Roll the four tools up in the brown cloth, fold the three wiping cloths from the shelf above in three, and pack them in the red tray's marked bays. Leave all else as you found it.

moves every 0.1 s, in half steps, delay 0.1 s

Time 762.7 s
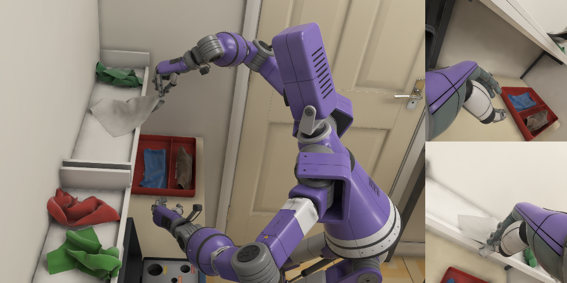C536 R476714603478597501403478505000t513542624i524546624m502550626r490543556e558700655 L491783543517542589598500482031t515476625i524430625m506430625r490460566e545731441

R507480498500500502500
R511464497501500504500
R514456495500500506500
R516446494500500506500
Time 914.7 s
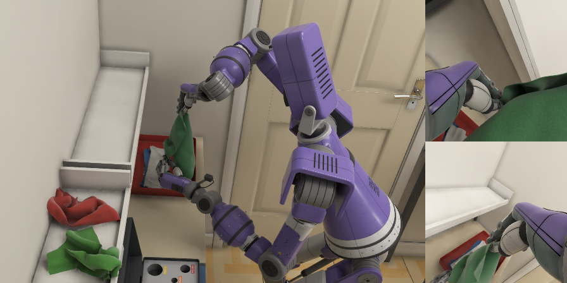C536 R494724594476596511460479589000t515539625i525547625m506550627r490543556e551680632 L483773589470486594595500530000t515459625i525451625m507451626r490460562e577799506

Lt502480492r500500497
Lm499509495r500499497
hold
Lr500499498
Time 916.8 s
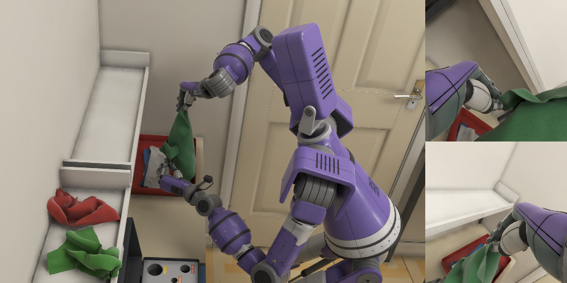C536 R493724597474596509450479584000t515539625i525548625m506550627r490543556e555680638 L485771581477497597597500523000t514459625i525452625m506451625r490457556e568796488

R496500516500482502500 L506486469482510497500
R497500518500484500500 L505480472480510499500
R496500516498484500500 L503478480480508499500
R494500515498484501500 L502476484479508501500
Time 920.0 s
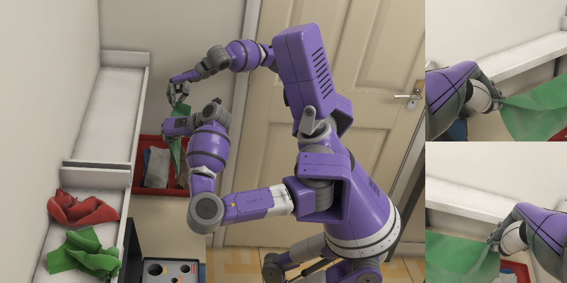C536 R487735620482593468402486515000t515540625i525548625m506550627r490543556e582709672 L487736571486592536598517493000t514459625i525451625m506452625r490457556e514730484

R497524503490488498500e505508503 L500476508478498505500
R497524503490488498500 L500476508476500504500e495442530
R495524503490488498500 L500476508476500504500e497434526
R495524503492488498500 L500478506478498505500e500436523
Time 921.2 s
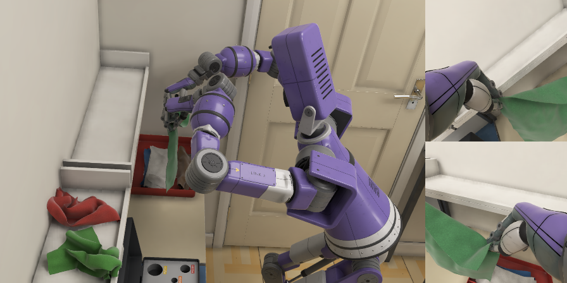C536 R486745620493588453400491499000t515540625i525548625m506550627r490543556e583714673 L487726573479598503597521488000t514459625i525451625m506452625r490457556e513705496

hold
hold
hold
hold
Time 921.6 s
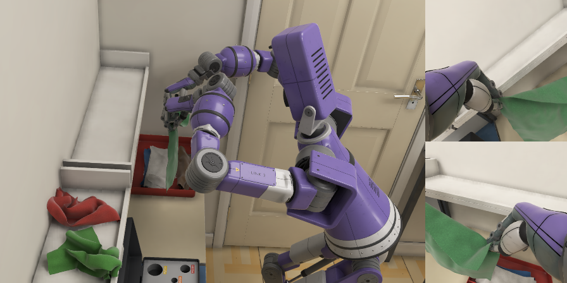C536 R486745620493588453400491499000t515540625i525548625m506550627r490543556e583714673 L487726573479598503597521488000t514459625i525451625m506452625r490457556e513705496

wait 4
Rt502520492i496493497m499489494r500500501
Rt501507496i499504500m500501497r500499504
Rt500490499i500516501m500515498r500500506
Rt499483500i501520501m499517500r500498509
Rt499480501i499518500m500519500
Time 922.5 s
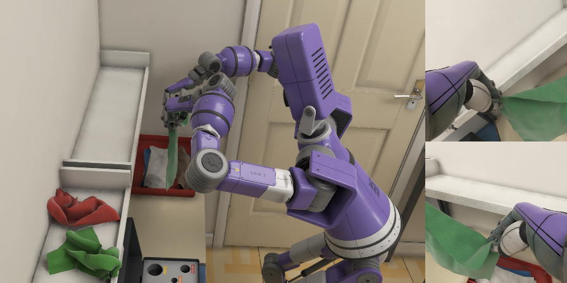C536 R486745620493588453400491499000t516540623i524553626m507554625r490542559e583714673 L487726573479598503597521488000t514459625i525451625m506452625r490457556e513705496

Rt500488500m500510500
Rt500496500i499504499
hold
hold
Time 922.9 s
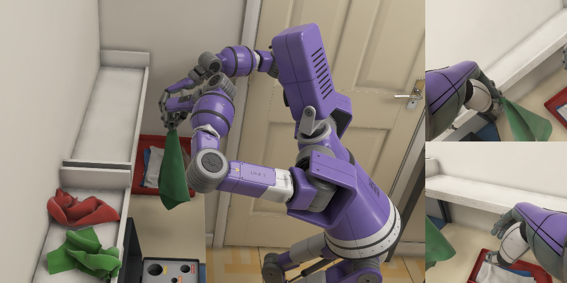C536 R486745620493588453400491499034t515522624i523571626m506571625r490541566e583714673 L487726573479598503597521488000t514459625i525451625m506452625r490457556e513705496

Rt500501500
hold
hold
hold
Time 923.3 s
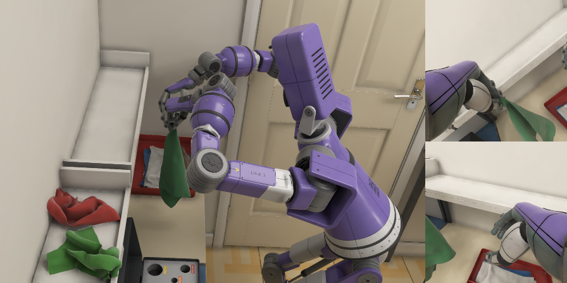C536 R486745620493588453400491499034t515523624i523571625m506571625r490541566e583714673 L487726573479598503597521488000t514459625i525451625m506452625r490457556e513705496

hold
R500502502498498500500
R499506504496498499500
R499512506492498498500
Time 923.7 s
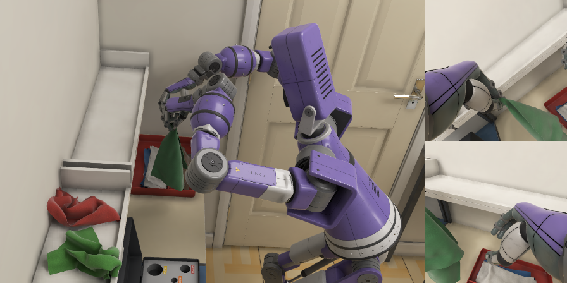C536 R486746620493588453400491498034t515523624i523571625m506571625r490541566e583715673 L487726573479598503597521488000t514459625i525451625m506452625r490457556e513705496

R500518508488496497500
R499524512486496497500
R498526514484496498500
R498528514482494497500
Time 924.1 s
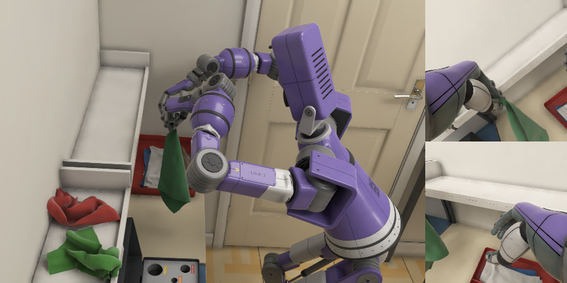C536 R486749622496584447400493496034t515523624i523571625m506571625r490541566e583717673 L487726573479598503597521488000t514459625i525451625m506452625r490457556e513705496

R499528512481494495500
R498530510481496495500
R497532505483496496500
R498534501482496497500
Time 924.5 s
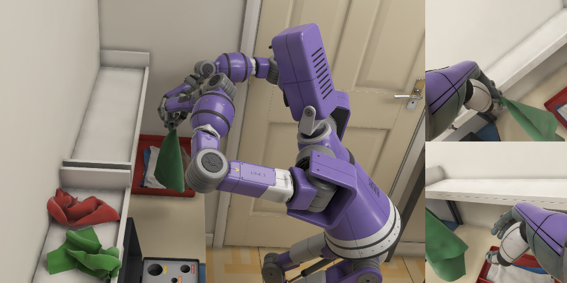C536 R486754624500577436400495494034t515523624i523571625m506571625r490541566e583722674 L487726573479598503597521488000t514459625i525451625m506452625r490457556e513705496

R497534495482496497500e495520497
R498534491483498496500
R497534489483498496500
R499536489483498496500
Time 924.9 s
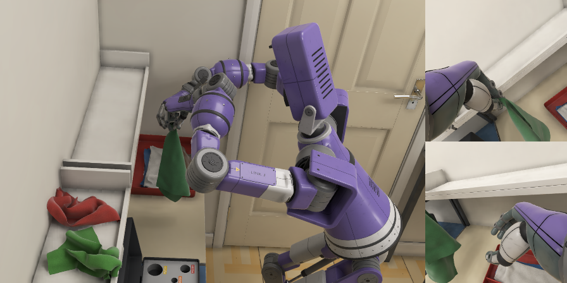C536 R486761623504568427400496492034t515523624i523571625m506571625r490541566e581726673 L487725573479598503597521488000t514459625i525451625m506452625r490457556e513705496

R499536489483498496500
R497536487483498496500
R497536489483498496500
R497534489483498496500
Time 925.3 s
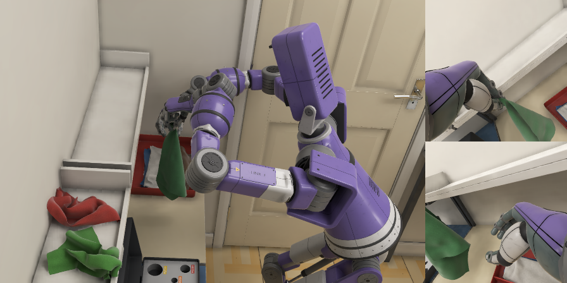C536 R485768620507558419400498490034t515523624i523571625m506571625r490541566e579733671 L487726573479598503597521488000t514459625i525451625m506452625r490457556e513705496

R498528491486498497500
R500524492488500497500
R500518494490500498500e498526493
R499512496e500522494
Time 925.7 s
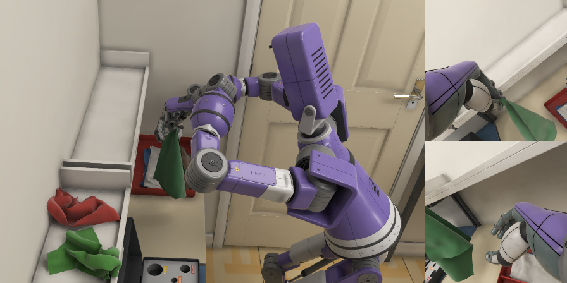C536 R485773618509549414401500489034t515523624i523571625m506571625r490541566e577738669 L487726573479598503597521488000t514459625i525451625m506452625r490457556e513705496

hold
hold
hold
hold
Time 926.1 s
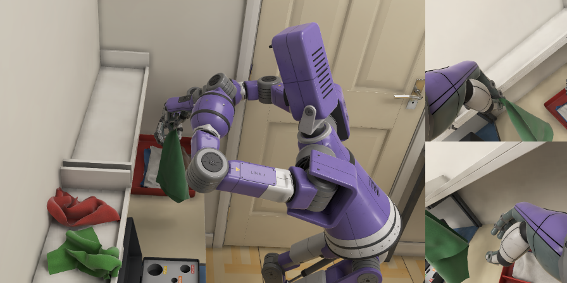C536 R485775618510547412401500489034t515523624i523571625m506571625r490541566e577741669 L487726573479598503597521488000t514459625i525451625m506452625r490457556e513705496

hold
hold
hold
hold
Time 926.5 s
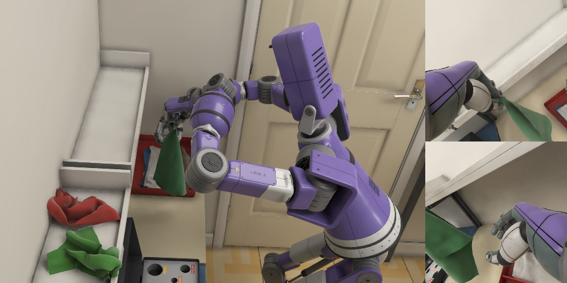C536 R485775618510547412401500489034t515523624i523571625m506571625r490541566e577741669 L487726573479598503597521488000t514459625i525451625m506452625r490457556e513705496

hold
hold
hold
hold
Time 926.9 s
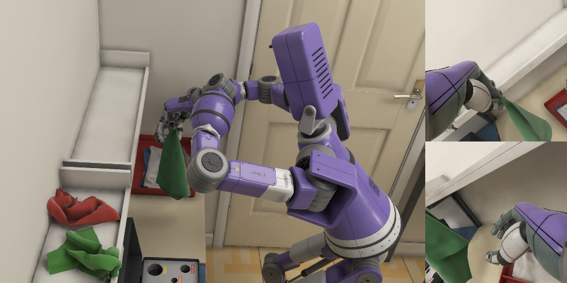C536 R485775618510547412401500489034t515523624i523571625m506571625r490541566e577741669 L487726573479598503597521488000t514459625i525451625m506452625r490457556e513705496

hold
hold
hold
hold
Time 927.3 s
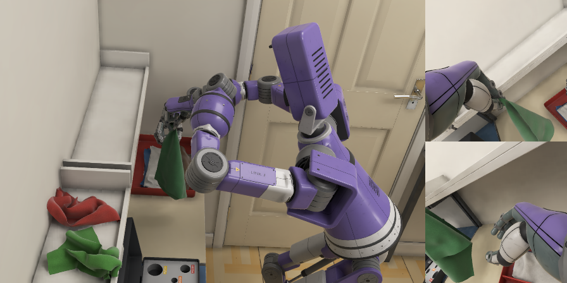C536 R485775618510547412401500489034t515523624i523571625m506571625r490541566e577741669 L487726573479598503597521488000t514459625i525451625m506452625r490457556e513705496

hold
hold
hold
hold
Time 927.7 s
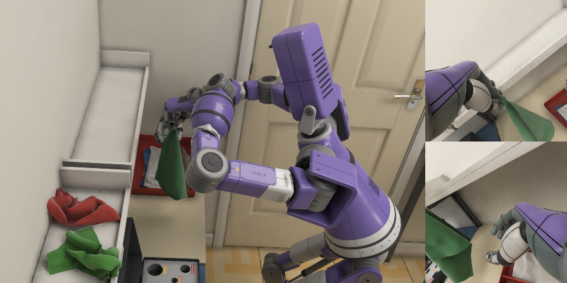C536 R485775618510547412401500489034t515523624i523571625m506571625r490541566e577741669 L487726573479598503597521488000t514459625i525451625m506452625r490457556e513705496

hold
hold
hold
hold
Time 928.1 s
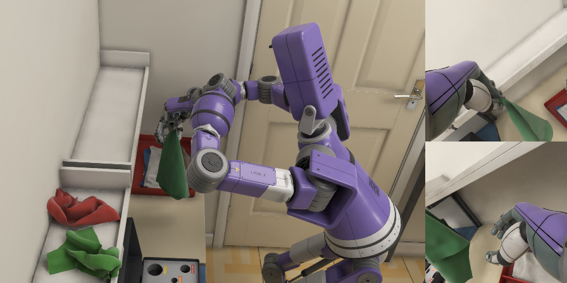C536 R485775618510547412401500489034t515523624i523571625m506571625r490541566e577741669 L487726573479598503597521488000t514459625i525451625m506452625r490457556e513705496

hold
hold
hold
hold
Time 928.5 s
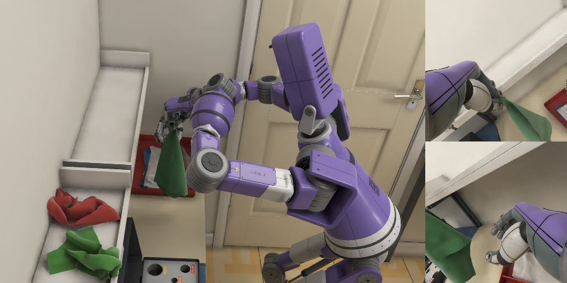C536 R485775618510547412401500489034t515523624i523571625m506571625r490541566e577741669 L487726573479598503597521488000t514459625i525451625m506452625r490457556e513705496

hold
hold
hold
hold
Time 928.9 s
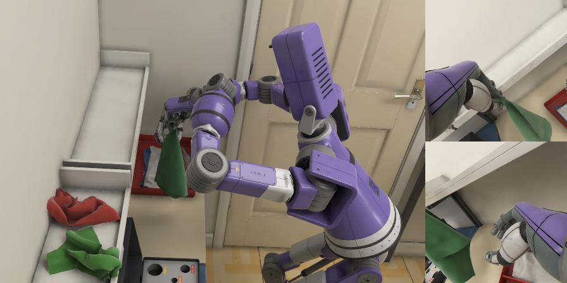C536 R485775618510547412401500489034t515523624i523571625m506571625r490541566e577741669 L487726573479598503597521488000t514459625i525451625m506452625r490457556e513705496

hold
hold
hold
hold
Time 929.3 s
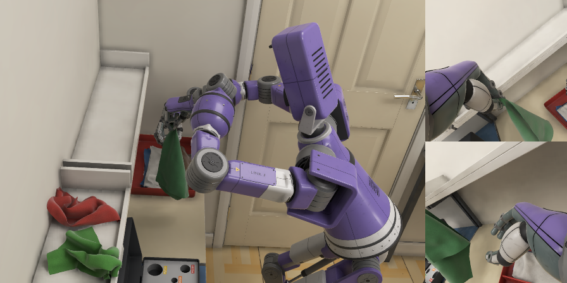C536 R485775618510547412401500489034t515523624i523571625m506571625r490541566e577741669 L487726573479598503597521488000t514459625i525451625m506452625r490457556e513705496

hold
hold
hold
hold
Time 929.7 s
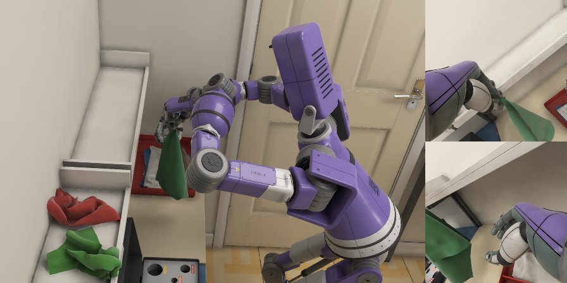C536 R485775618510547412401500489034t515523624i523571625m506571625r490541566e577741669 L487726573479598503597521488000t514459625i525451625m506452625r490457556e513705496

hold
hold
hold
hold
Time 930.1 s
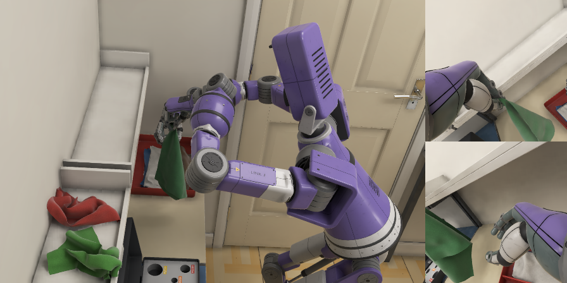C536 R485775618510547412401500489034t515523624i523571625m506571625r490541566e577741669 L487726573479598503597521488000t514459625i525451625m506452625r490457556e513705496

hold
hold
hold
hold
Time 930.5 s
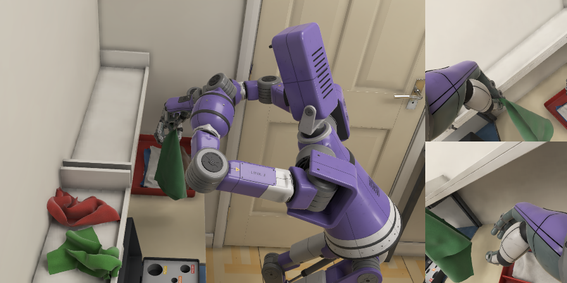C536 R485775618510547412401500489034t515523624i523571625m506571625r490541566e577741669 L487726573479598503597521488000t514459625i525451625m506452625r490457556e513705496

hold
hold
hold
hold
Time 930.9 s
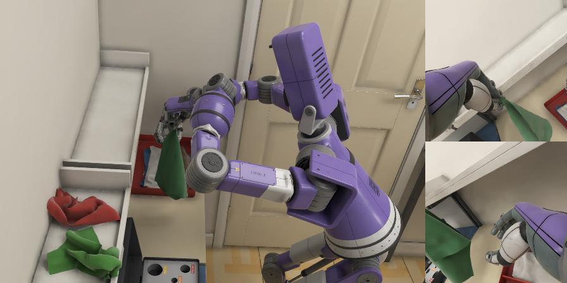C536 R485775618510547412401500489034t515523624i523571625m506571625r490541566e577741669 L487726573479598503597521488000t514459625i525451625m506452625r490457556e513705496

hold
hold
hold
hold
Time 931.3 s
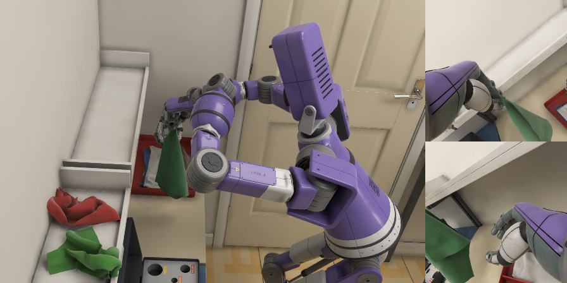C536 R485775618510547412401500489034t515523624i523571625m506571625r490541566e577741669 L487726573479598503597521488000t514459625i525451625m506452625r490457556e513705496

hold
hold
hold
hold
L500500500498498500500
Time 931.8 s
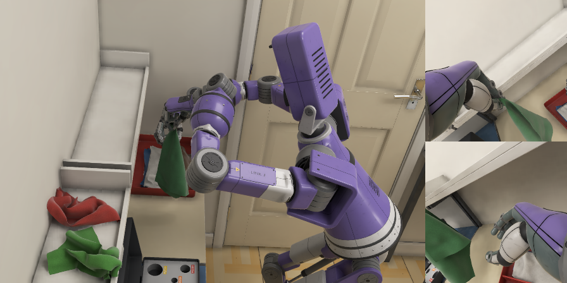C536 R485775618510547412401500489034t515523624i523571625m506571625r490541566e577741669 L487726573479598503597521488000t514459625i525451625m506452625r490457556e513705496

L500500500494494499500e503482511
L498500501492488498500e508464518
L498500501488486497500e511454521
L496498499486484498500e512454526
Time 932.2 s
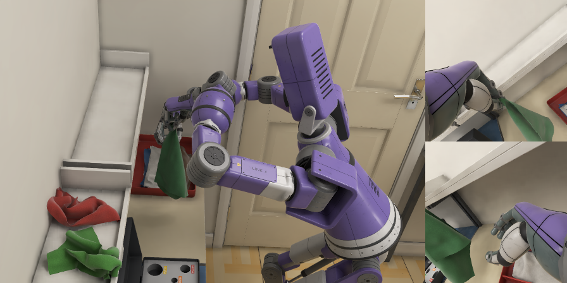C536 R485775618510547412401500489034t515523624i523571625m506571625r490541566e577741669 L487726573480598498598519493000t514459625i525451625m506452625r490457556e514702498

L497500497486482498500e513456528
L497500497486480497500e516454533
L496500499484480496500e518458536
L496498499484480496500e517462537
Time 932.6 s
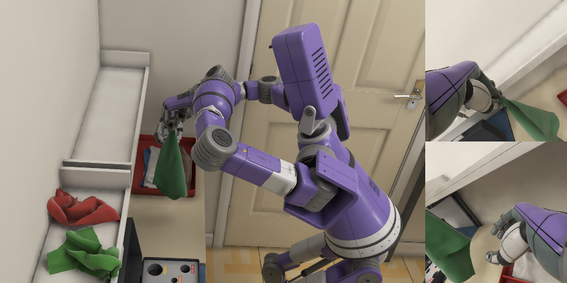C536 R485775617510547412401500489034t515523624i523571625m506571625r490541566e577741669 L486726572484598485598517504000t514459625i525451625m506452625r490457556e517693504

L496500499484482496500e517466537
L496498499484482498500e519468540
L496500499484480498500
L496500499486480498500e516480541
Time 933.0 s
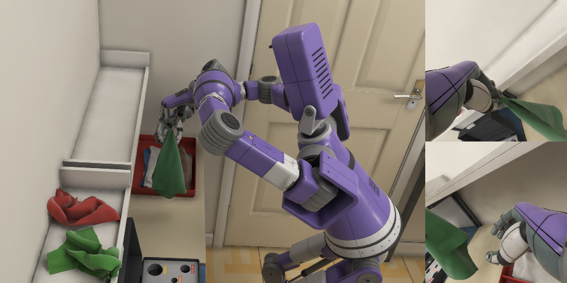C536 R485775617510547412401500489034t515523624i523571625m506571625r490541566e577741669 L486726571489595472598516515000t514459625i525451625m506452625r490457556e521685511

L494502499486482497500e518478542
L494500499484482496500
L496500499484480496500
L496502499484480496500e514500543
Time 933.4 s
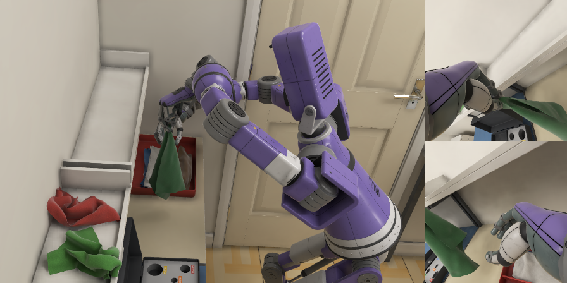C536 R485775618510547412401500489034t515523624i523571625m506571625r490541566e577741669 L485726570496592462595516527000t515459625i525451625m506452625r490457556e524682520

L494502499484482496500
L494500499484482498500e519496546
L495500497484480498500e523494547
L495502497484480498500e528492551
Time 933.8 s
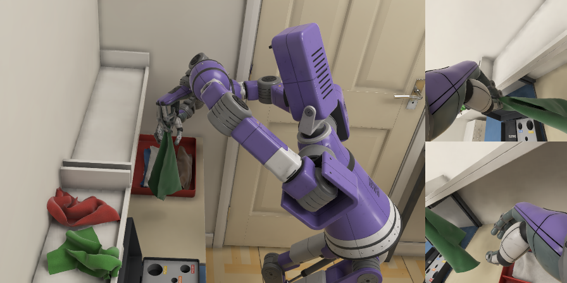C536 R485775618510547412401500489034t515523624i523571625m506571625r490541566e577741669 L484726570504588452591517538000t515459625i525451625m506452625r490457556e526682529

L494502499486482497500e526498552
L494500499486484497500e525502548
L496500499488486497500e522506543
L497500497492490500500
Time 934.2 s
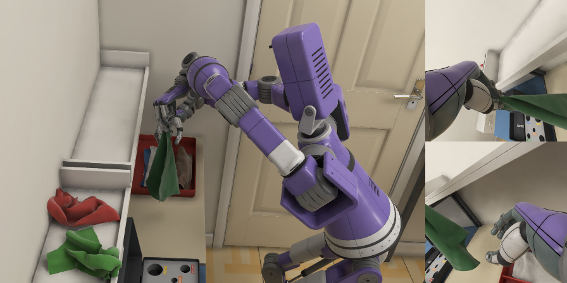C536 R485775618510547412401500489034t515523624i523571625m506571625r490541566e577741669 L483726569513582444586519548000t515459625i525451625m506452625r490457556e532682539

L498500500494494500500e511506521
hold
hold
hold
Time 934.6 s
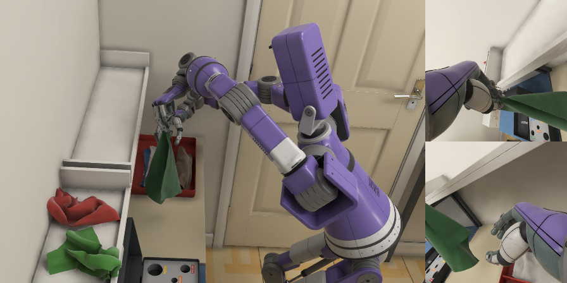C536 R485775618510547412401500489034t515523624i523571625m506571625r490541566e577741669 L483726568515580442584521550000t515459625i525451625m506452625r490457556e534683544

hold
hold
hold
L500500500500498500500
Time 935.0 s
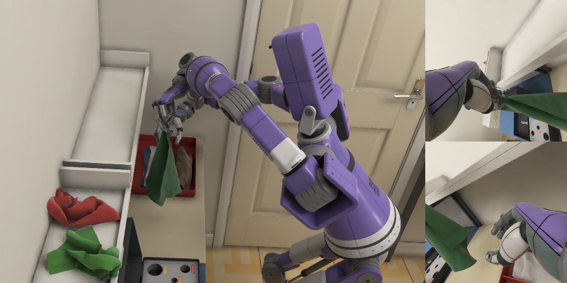C536 R485775618510547412401500489034t515523624i523571625m506571625r490541566e577741669 L483726568515580442584521550000t515459625i525451625m506452625r490457556e534683544

hold
hold
hold
hold
